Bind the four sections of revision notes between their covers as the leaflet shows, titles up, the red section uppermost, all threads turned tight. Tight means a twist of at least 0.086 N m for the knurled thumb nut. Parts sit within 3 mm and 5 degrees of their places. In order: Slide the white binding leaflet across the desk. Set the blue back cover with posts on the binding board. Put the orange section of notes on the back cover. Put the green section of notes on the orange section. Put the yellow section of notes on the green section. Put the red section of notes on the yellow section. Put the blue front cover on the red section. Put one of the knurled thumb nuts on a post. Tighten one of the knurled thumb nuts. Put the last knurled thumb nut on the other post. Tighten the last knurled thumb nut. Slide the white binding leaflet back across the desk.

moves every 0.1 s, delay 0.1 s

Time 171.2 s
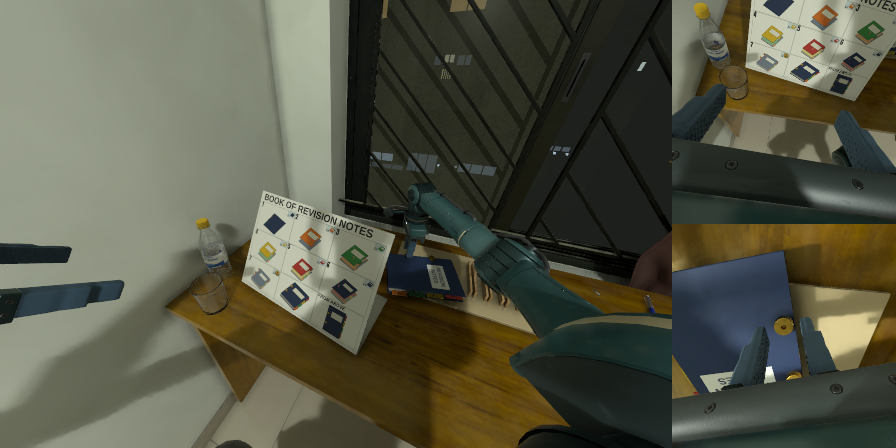C534 R559625394500600500509500600033e574572321 L424549297531563572590506457110e370564215

R493482483502502503500
R489473472504505506500
R485473462505506508500e535517472
R483475456505507509500
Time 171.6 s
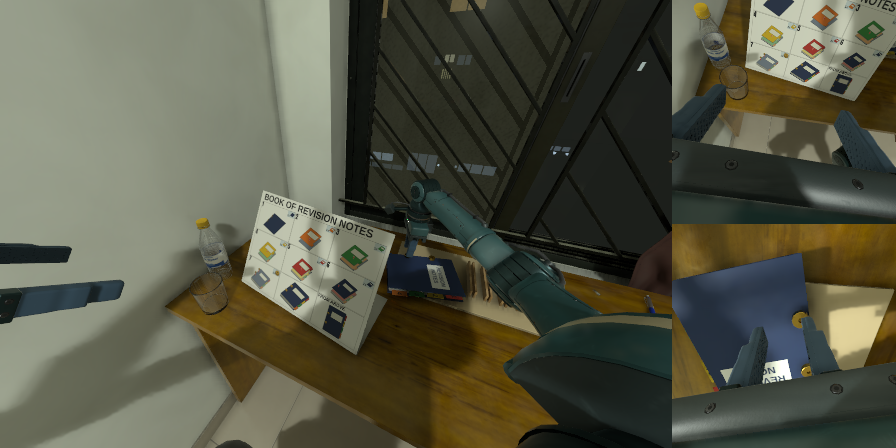C534 R556617386494600505514496599036e586577312 L424549297531563572590506457110e370564215

R482476454505507510500
R481476455505508512500
R480475455505509513500
R481475457506509514500
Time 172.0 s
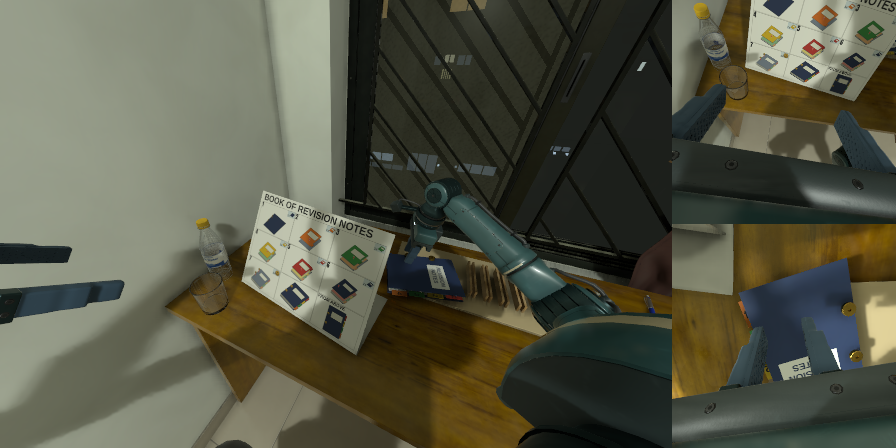C534 R548606366480597515526490596036e599582299 L424549297531563572590506457110e370564215

R482476459506509515500
R483477463505509516500
R484479468505509516500
R486481473505509517500
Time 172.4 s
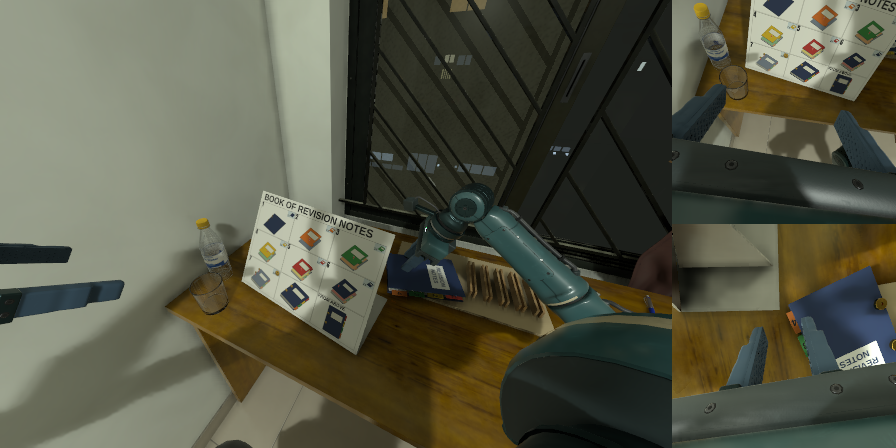C534 R541596350463589527541489591036e605587286 L424549297531563572590506457110e370564215

R488483477504508517500
R490485481504508517500
R492486485504508517500
R493487489503507517500
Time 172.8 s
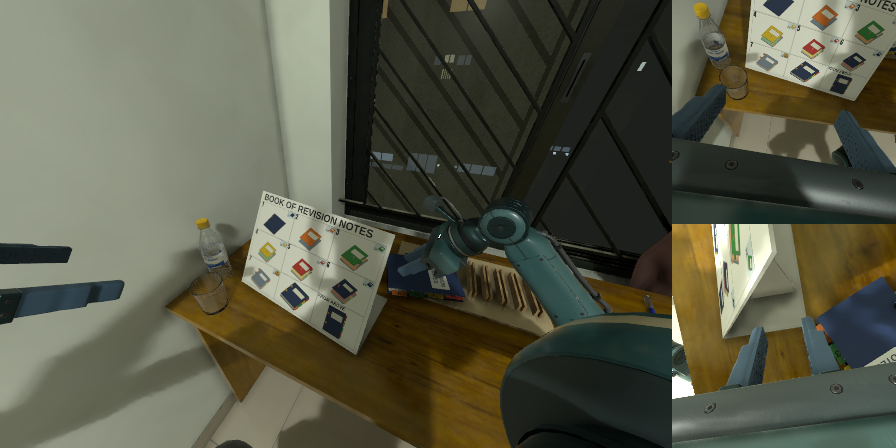C534 R537589340447575539554495584036e602597273 L424549297531563572590506457110e370564215

R494489492503506517500
R495490495503506518500
R496491497503506518500
R497492499502506518500
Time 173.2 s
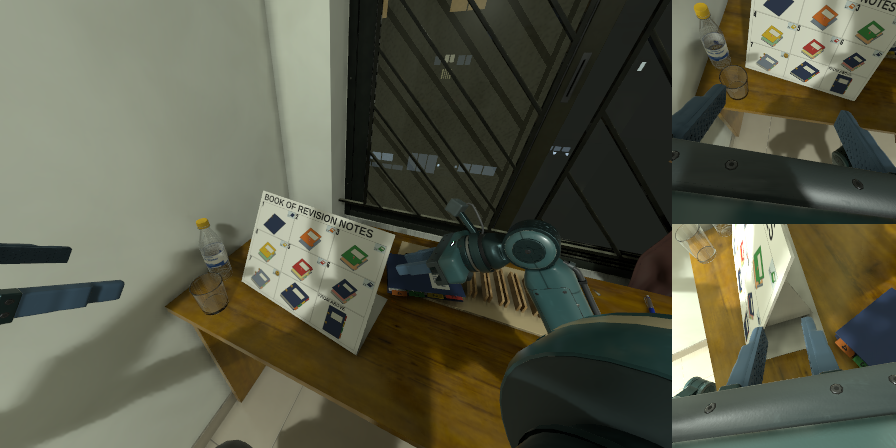C534 R534584337434558548562506578036e593607263 L424549297531563572590506457110e370564215

R498493501502505518500
R499494502502504518500
R499495503502504518500
R500495504502504519500
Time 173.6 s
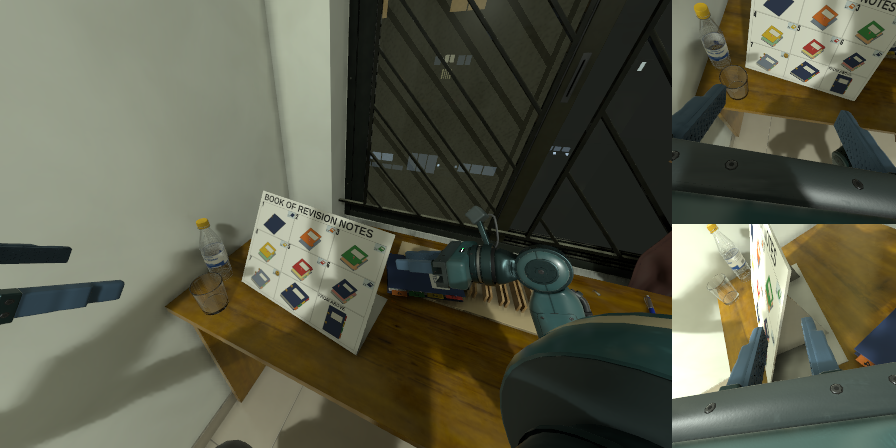C534 R534581338425537554564521574036e583613254 L424549297531563572590506457110e370564215

R500496504502503519500
R501496504502502519500
R501496504501502519500
R500496504501501518500e481504488
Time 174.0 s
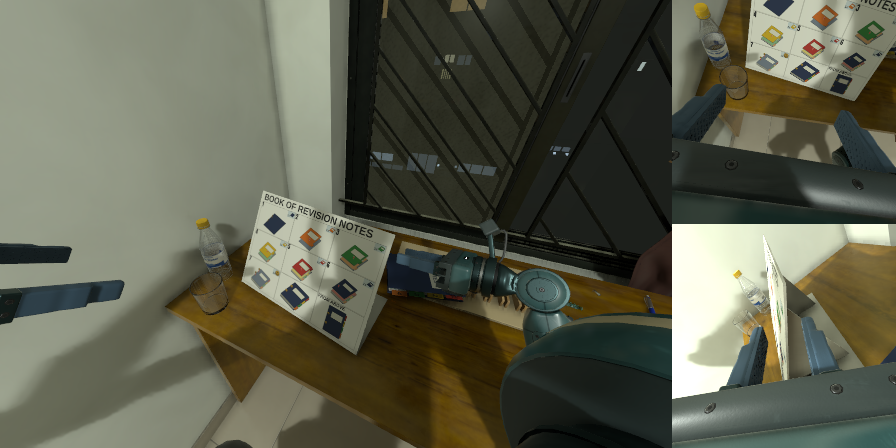C534 R534579339420514558559537572036e572617247 L424549297531563572590506457110e370564215

R500496503501501518500e482503490
R501498502501501515500
R501501501501500510500
R500502501501500505500
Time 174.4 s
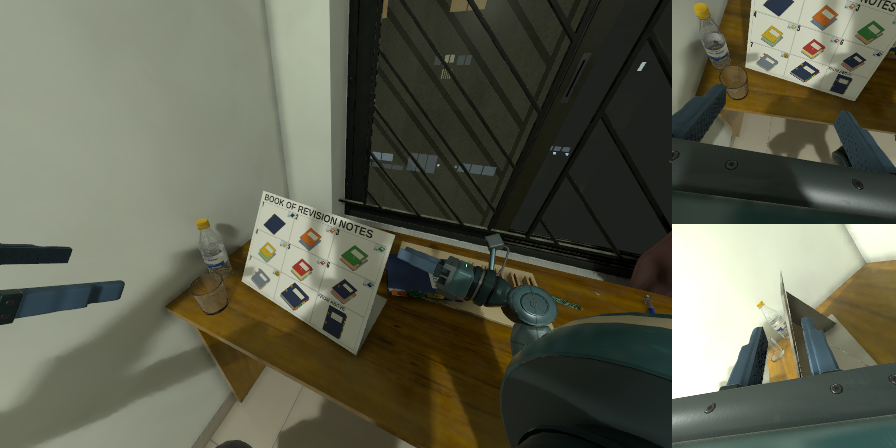C534 R534578340420494559549549572036e565619244 L424549297531563572590506457110e370564215

hold
hold
hold
R494500505
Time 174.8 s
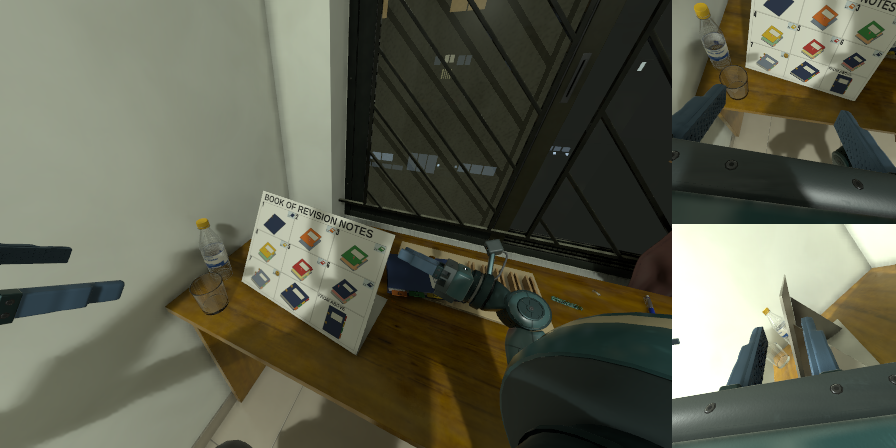C534 R534578341420491559548550572036e564619244 L424549297531563572590506457110e370564215

R488500510499499500500
R482499515
R479498517
R480498514
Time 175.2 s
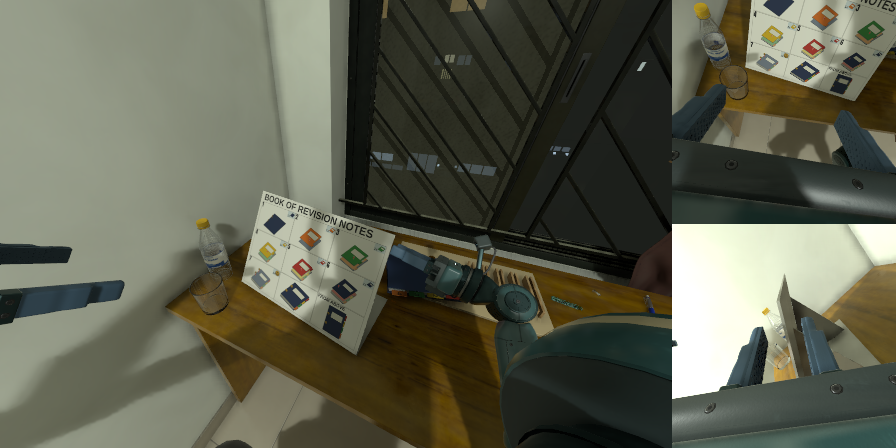C534 R528578345419491558547550572036e562620250 L424549297531563572590506457110e370564215

R485498511
R492499506
R497500502
hold
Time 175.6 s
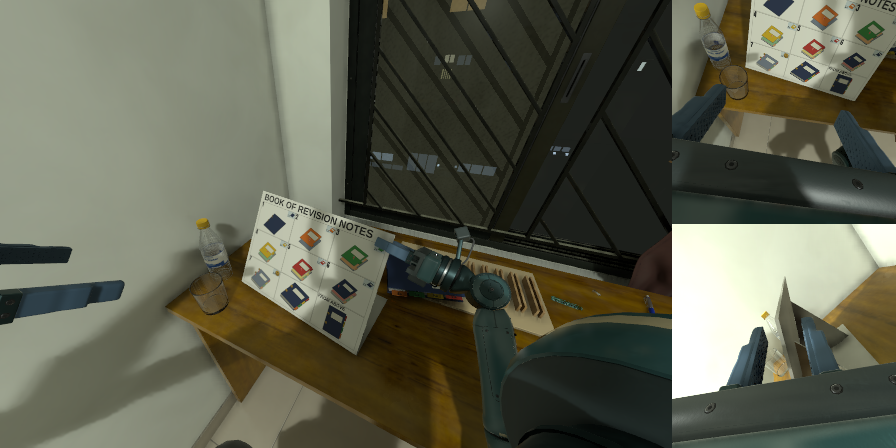C534 R523577349419492558547550572036e561620253 L424549297531563572590506457110e370564215

R500500500500500500464
hold
hold
hold
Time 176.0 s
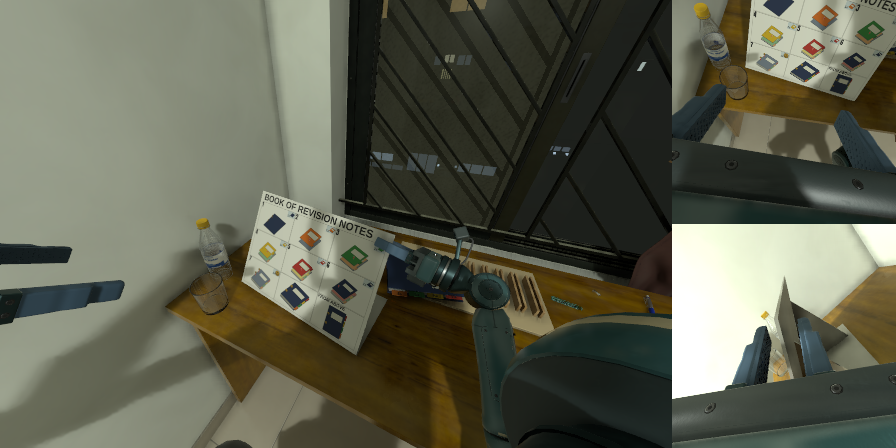C534 R523578349419492559547550572020e561620253 L424549297531563572590506457110e370564215

hold
hold
R500500500500500500500
hold
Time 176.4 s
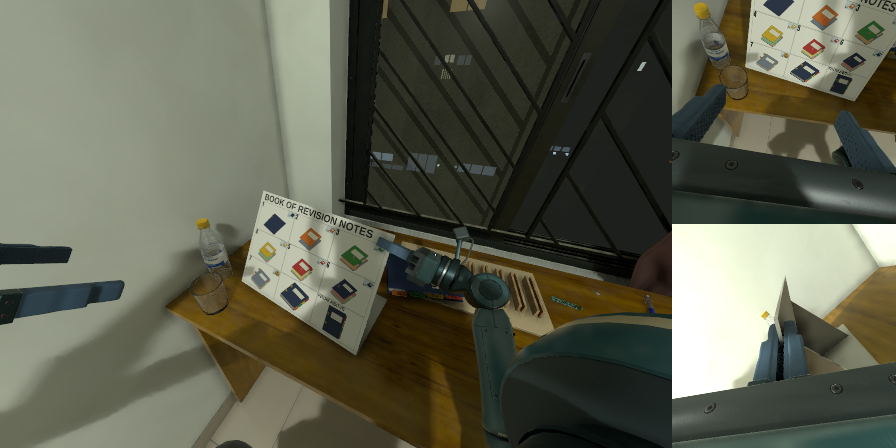C534 R523578349419491558547550573003e561620253 L424549297531563572590506457110e370564215

hold
R505499497
R511498492
R519498485500499500500
R525499480500498500500
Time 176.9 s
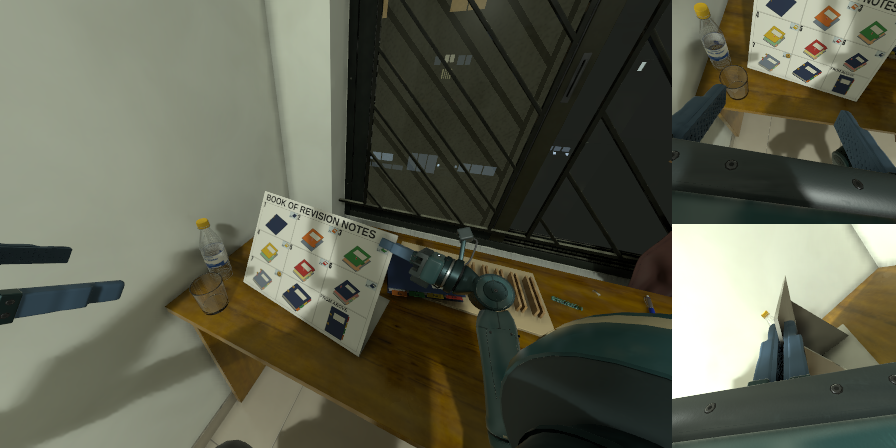C534 R526577347419492558547550573003e563619250 L424549297531563572590506457110e370564215

R529499475500497501500
R532499472500497501500e511496479
R534499471500497501500e511495481
R536499473500497501500e512494482
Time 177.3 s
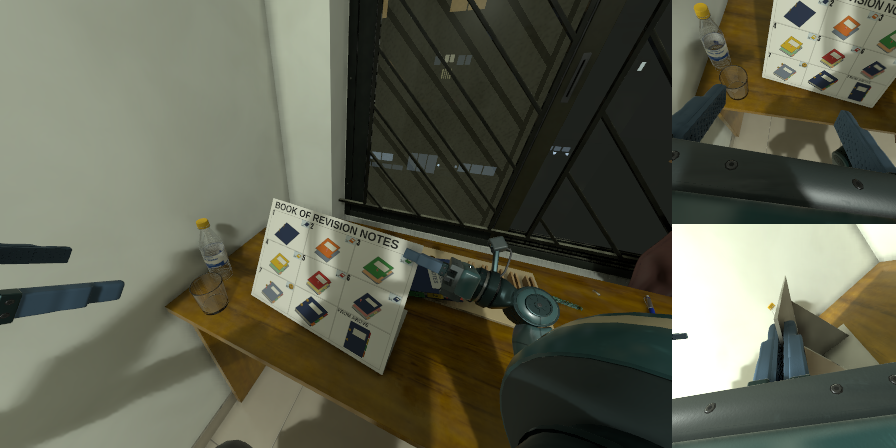C534 R539577336416492554544550575003e569617241 L424549297531563572590506457110e370564215

R537499475500497501500e514493485
R538499477500497501500e514493488
R539500478500498501500
R540499480501498501500
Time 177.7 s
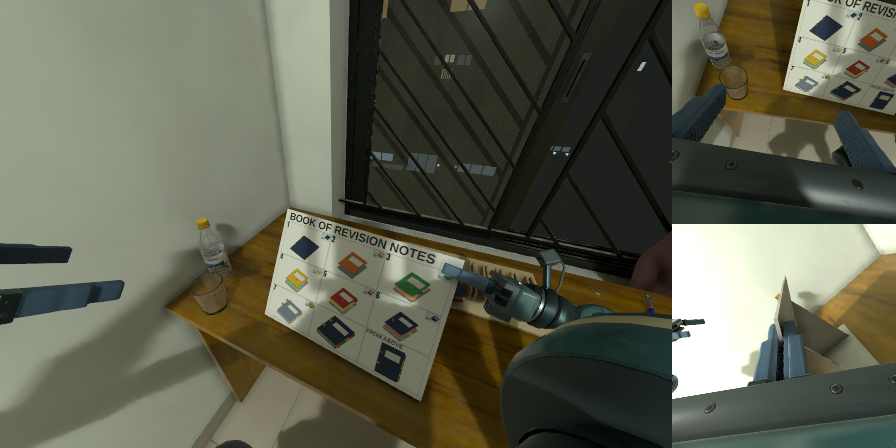C534 R555577325414492550540550577003e576614236 L424549297531563572590506457110e370564215

R541499482500498501500
R542499484500498501500
R542500484500498501500
R542500485500498501500
